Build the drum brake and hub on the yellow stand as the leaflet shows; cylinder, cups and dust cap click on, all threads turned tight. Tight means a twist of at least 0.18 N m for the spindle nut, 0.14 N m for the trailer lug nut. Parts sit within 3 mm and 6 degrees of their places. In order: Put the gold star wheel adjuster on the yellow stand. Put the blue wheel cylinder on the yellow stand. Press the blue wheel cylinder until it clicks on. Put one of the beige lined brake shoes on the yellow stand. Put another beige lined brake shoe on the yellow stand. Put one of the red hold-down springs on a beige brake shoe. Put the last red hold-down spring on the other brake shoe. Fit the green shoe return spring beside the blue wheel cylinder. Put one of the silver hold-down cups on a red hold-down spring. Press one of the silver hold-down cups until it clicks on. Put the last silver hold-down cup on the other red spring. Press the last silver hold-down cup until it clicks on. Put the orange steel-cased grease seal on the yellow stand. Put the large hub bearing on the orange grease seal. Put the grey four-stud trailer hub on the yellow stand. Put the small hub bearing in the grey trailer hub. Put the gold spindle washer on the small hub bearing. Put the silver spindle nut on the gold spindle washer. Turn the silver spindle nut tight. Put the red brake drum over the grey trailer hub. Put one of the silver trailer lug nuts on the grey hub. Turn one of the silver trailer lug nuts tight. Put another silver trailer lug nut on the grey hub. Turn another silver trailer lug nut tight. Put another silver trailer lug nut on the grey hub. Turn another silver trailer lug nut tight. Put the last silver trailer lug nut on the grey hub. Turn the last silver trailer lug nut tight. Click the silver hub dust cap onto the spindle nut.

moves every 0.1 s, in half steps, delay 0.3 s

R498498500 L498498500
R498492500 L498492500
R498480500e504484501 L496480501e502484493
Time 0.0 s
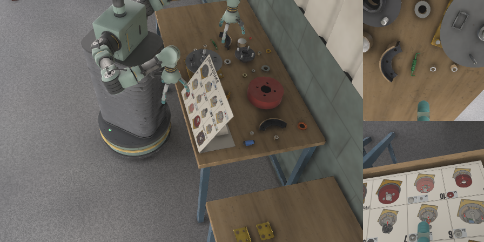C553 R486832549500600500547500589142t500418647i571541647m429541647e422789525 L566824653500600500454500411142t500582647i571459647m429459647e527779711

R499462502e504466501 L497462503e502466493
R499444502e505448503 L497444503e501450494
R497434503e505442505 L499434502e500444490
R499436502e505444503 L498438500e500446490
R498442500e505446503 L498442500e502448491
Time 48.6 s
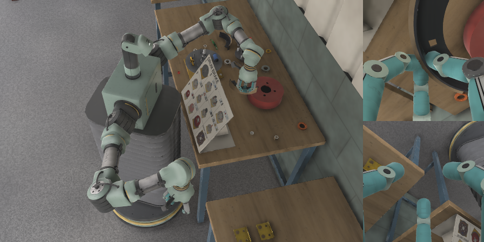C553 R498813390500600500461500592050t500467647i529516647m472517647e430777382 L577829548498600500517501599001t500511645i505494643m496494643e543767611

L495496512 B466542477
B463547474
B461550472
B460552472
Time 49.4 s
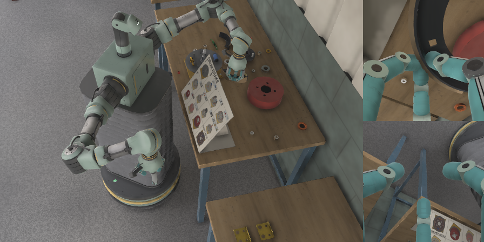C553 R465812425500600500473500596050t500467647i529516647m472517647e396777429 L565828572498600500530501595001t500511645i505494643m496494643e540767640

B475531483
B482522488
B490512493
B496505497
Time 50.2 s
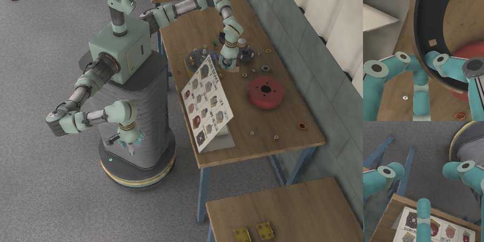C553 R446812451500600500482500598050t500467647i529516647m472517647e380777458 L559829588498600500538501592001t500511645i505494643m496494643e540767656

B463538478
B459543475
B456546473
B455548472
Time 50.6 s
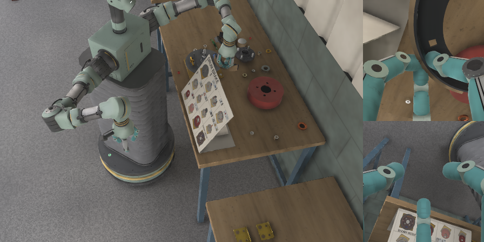C553 R436812464500600500486500599050t500467647i529516647m472517647e368777477 L554829596498600500542501591001t500511645i505494643m496494643e538767668

B455548472
B457546473
B460542475
B464538478
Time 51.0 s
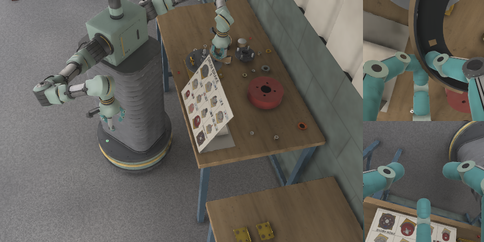C553 R421812487500600500493500600050t500467647i529516647m472517647e356777501 L549829611498600500548501587001t500511645i505494643m496494643e538767680

B469532482
B476524486
B485515490
B493507495
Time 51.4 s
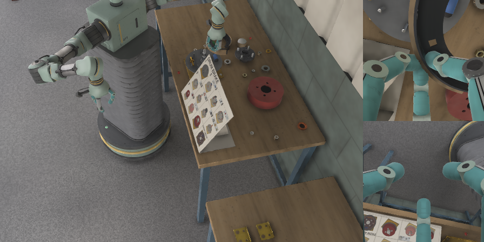C553 R406812515500600499502501600050t500467647i529516647m472517647e341777536 L543828628498600500556501583001t500511645i505494643m496494643e538767698

hold
hold
hold
hold
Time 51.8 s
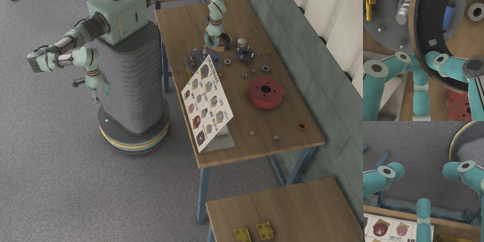C553 R402812524500600499504501600050t500467647i529516647m472517647e339777543 L542829633498600500558501582001t500511645i505494643m496494643e538767701

hold
hold
hold
hold
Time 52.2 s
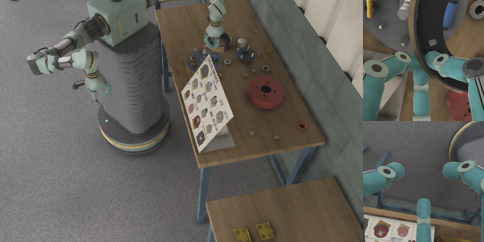C553 R402813522500600500504500600050t500467647i529516647m472517647e338777543 L542829631498600501558501582001t500511645i505494643m496494643e538767702

hold
hold
hold
L516496496500472500500
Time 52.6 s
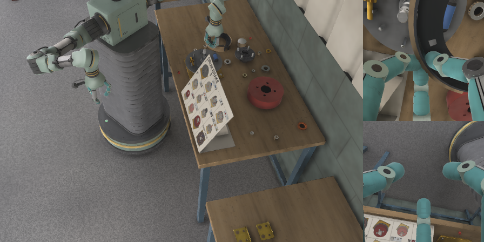C553 R402812523500600500504500600050t500467647i529516647m472517647e338777543 L542829632498600501558501582001t500511645i505494643m496494643e538767702

L532496487500446500500
L535496472501424502500
L522498461501418502500
L499498455500418500500
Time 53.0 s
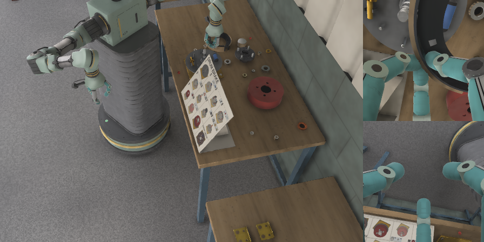C553 R402812523500600500504500600050t500467647i529516647m472517647e338777543 L542829631498600501555501584001t500511645i505494643m496494643e538767702

L479498457498418501500
L466504462498418501500
L464516467498422501500
L472540477500442500500e514568475
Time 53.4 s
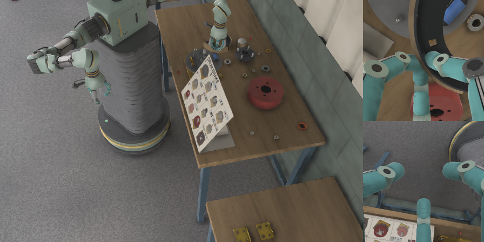C553 R402812523500600500504500600050t500467647i529516647m472517647e338777543 L547829625497600500511501599001t500511645i505494643m496494643e539769696

L482564487500464500500e521614480
L491580496500480500500e520638487
L496582502e512622493
L497566504e506588494
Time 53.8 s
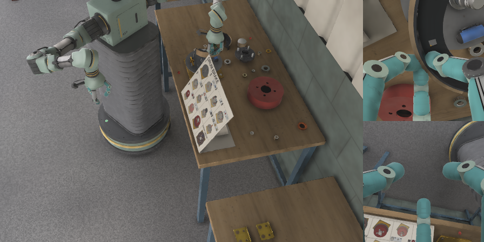C553 R402812523500600500504500600050t500467647i529516647m472517647e338777543 L541832619498600498467501595001t500511645i505494643m496494643e539773691

L497538504e501548497
Le501518497
hold
hold
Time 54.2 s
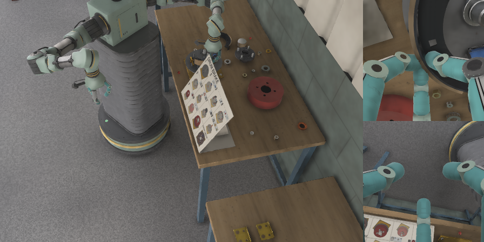C553 R402812523500600500504500600050t500467647i529516647m472517647e338777543 L540846618498600498459501591001t500511645i505494643m496494643e542794690

hold
hold
hold
L499502503499500503500
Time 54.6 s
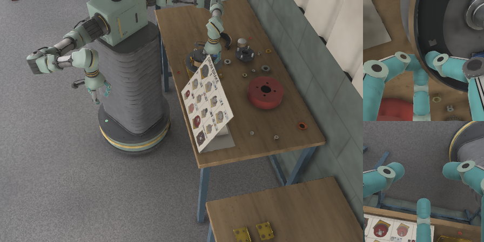C553 R402812523500600500504500600050t500467647i529516647m472517647e338777543 L540848618498600497459501591001t500511645i505494643m496494643e542796690

L499510503
L499522503
L499530503
L499534503500498500500e498532496
L499530503e497536495
L499518503e497528495
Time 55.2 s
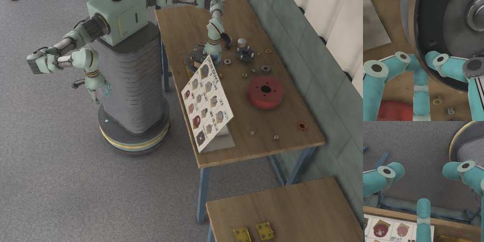C553 R402812523500600500504500600050t500467647i529516647m472517647e338777543 L540850618497600497459501591001t500511645i505494643m496494643e542798690

L499506503e498514496
Le499504494
hold
hold
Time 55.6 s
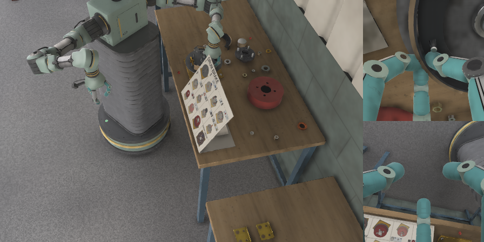C553 R402812523500600500504500600050t500467647i529516647m472517647e338777543 L540856618497600497458501591001t500511645i505494643m496494643e542803690

L499496503t500481488i479514482m521514482
L499494503t500501500i499500500m501500500
L499484503t500501500i501499500m499499500
L497472504500502500500t500502500i502499500m498499500
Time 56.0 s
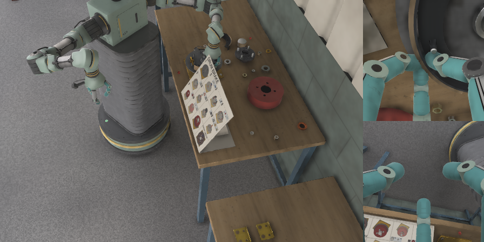C553 R402812523500600500504500600050t500467647i529516647m472517647e338777543 L540856618497600497458501591001t500511645i505494644m496494643e542803690

L489454506500510500500t500502499i502499499m498499499
L477440508500524500500t500506499i506497500m494498500
L451442510500546500500t500506501i508497502m492497502
L429450511500566500500i508498502m492498502
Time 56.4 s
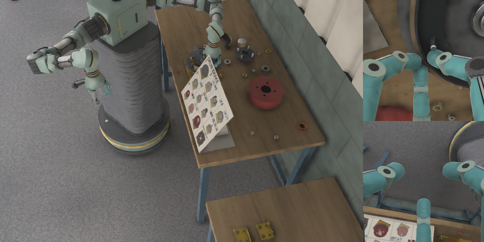C553 R402812523500600500504500600050t500467647i529516647m472517647e338777543 L540853618497600497459501591007t500514646i508493644m493492644e542802690

L410464514500580500500t500502501m494499502
L404472516500584500500i503499501
L401476515500584500500
L404476516500584500500m499500500
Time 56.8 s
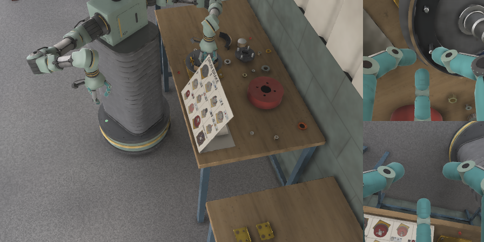C553 R402812523500600500504500600050t500467647i529516647m472517647e338777543 L531844619497600498486502599021t500520646i516490646m485490646e542796690

L416472525500586500500m499500500
L438470533500586500500i501500500
L489470535500584500500
L542474532500584500500
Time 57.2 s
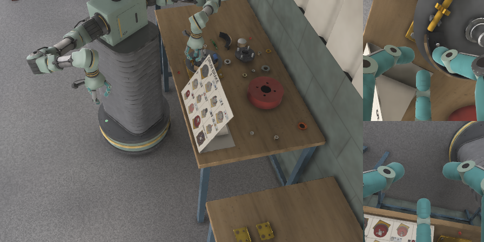C553 R402812523500600500504500600050t500467647i529516647m472517647e338777543 L515840621497600500536501593025t500520646i517490646m483490646e542791687

L582476526500584500500
L596480523500586500500
L600486521499586498500
L599492519499586498500
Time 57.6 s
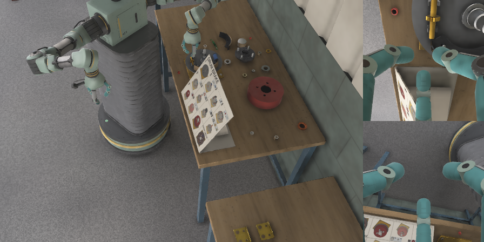C553 R402812523500600500504500600050t500467647i529516647m472517647e338777543 L514836626497600501577501564025t500520646i518490646m482490646e541785690

L599498519497586499500
L600502521497586499500
L598508526497586499500
L594516536499586498500
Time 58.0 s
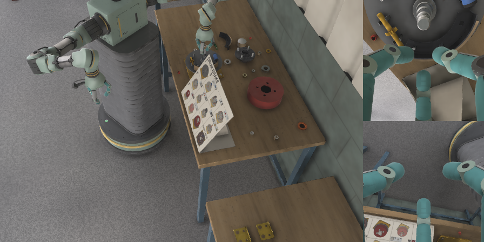C553 R402812523500600500504500600050t500467647i529516647m472517647e338777543 L531834629498600502598501518025t500520646i518490646m482490646e541780697

L586520547499586498500
L577520558499586498500
L565520574499586498500
L554522582499586498500
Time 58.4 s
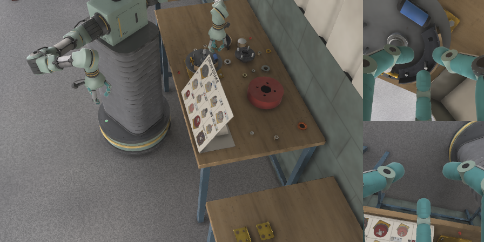C553 R402812523500600500504500600050t500467647i529516647m472517647e338777543 L548836634499600502595502468025t500520646i518490646m482490646e541778703

L542522591497586499500
L532520594497586499500
L525520598500586500500
L523520597500586500500
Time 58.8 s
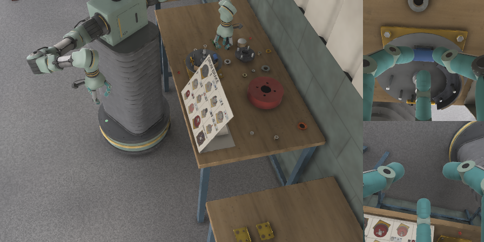C553 R402812523500600500504500600050t500467647i529516647m472517647e338777543 L559840646500600501567501426025t500520646i518490646m482490646e541779712

L523520597500586500500
L521522598500586500500
L521522598500586500500
L521522598500586500500
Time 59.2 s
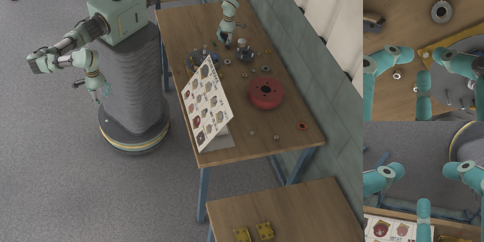C553 R402812523500600500504500600050t500467647i529516647m472517647e338777543 L565844664500600500516500401025t500520646i518490646m482490646e538781729

L522522600500586500500
L521520598500586500500
L521520598500586500500
L520520596500586500500
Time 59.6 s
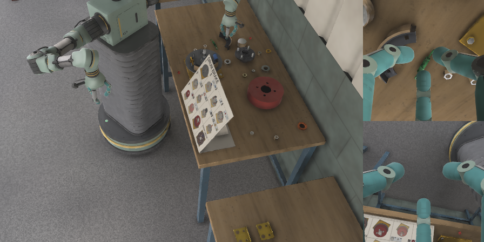C553 R402812523500600500504500600050t500467647i529516647m472517647e338777543 L569848679500600500472500404025t500520646i518490646m482490646e535783739

L520518592500580500500
L518516579500572500500
L511510553500548500500
L505504527
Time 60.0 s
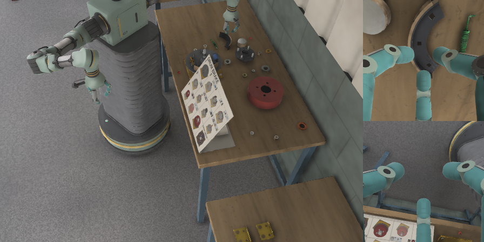C553 R402812523500600500504500600050t500467647i529516647m472517647e339777543 L573852695500600499428499430025t500520646i518490646m482490646e530787750

hold
hold
hold
hold
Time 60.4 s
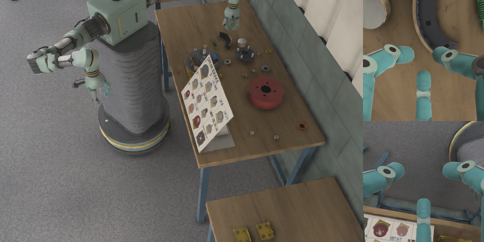C553 R402812523500600500504500600050t500467647i529516647m472517647e339777543 L575854704500600499413499451025t500520646i518490646m482490646e526790756

hold
hold
L497496499
L496496497
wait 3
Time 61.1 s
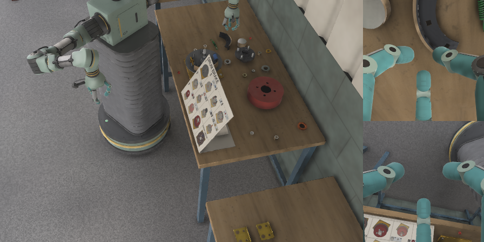C553 R402812523500600500504500600050t500467647i529516647m472517647e339777543 L575854704500600499413499451025t500520646i518490646m482490646e526790755

L499520503
L499544503502502499500
L499566503
L499572503
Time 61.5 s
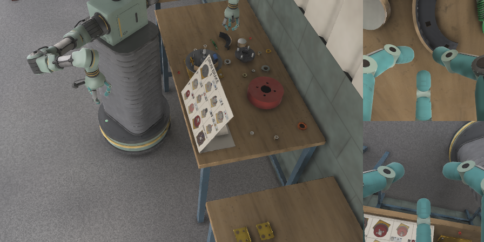C553 R402812523500600500504500600050t500467647i529516647m472517647e339777543 L575854703500600499413499452025t500520646i518490646m482490646e526790755

L499566503
L499554503
L498532501
L498514501
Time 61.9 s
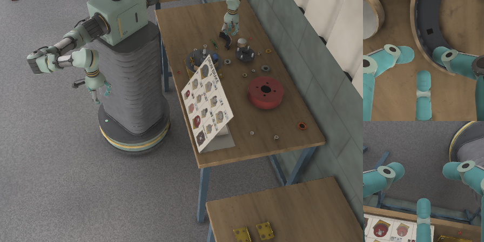C553 R402812523500600500504500600050t500467647i529516647m472517647e339777543 L575865704500600500412500452025t500520646i518490646m482490646e527792754

hold
hold
hold
Lt500496500i496502500m504502500
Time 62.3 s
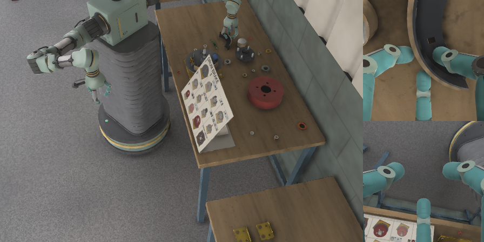C553 R402812523500600500504500600050t500467647i529516647m472517647e339777543 L575871704500600500412500452025t500520646i518490646m482490646e528793753

hold
Lt500496500i496502500m504502500
Lt500496500i496502500m504502500
Lt500496500i496502500m504502500
Lt500496500i496503500m504503500
Lt500495500i496503500m499500500
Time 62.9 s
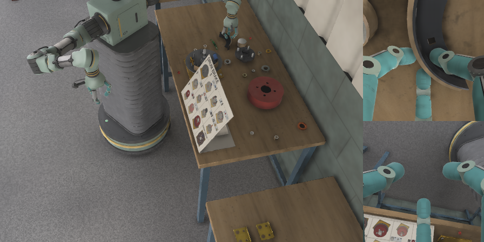C553 R402812523500600500504500600050t500467647i529516647m472517647e339777543 L575871704500600500412500452018t500517646i515491646m486492646e528793753

Lt500493497i491506495m509506495
Lt500479486i474516479m528517478
Lt500467474i463523461m539524460
L498492501t500464469i466523459m535524458
